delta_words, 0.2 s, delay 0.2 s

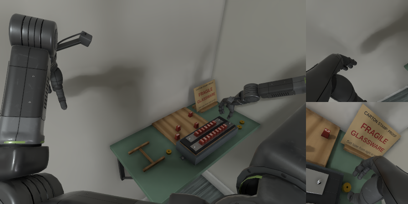R 406 648 841, 0 100 0, -37 0 93, 37, tips 15 21 125, 24 72 125, 6 73 125, -10 40 66, -21 40 60. L -278 291 464, 0 100 0, 61 0 -79, 96, tips 15 12 123, 21 -106 124, 4 -106 125, -13 -107 122, -28 -104 102. Base. Camera 704, 0 56 83, 100 0 0

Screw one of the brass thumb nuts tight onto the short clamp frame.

R right 1 down 14 cw 1 open 1t499501500i500501500m500500500r500500500l500500500 L right 0 tipaway 0 B500500500
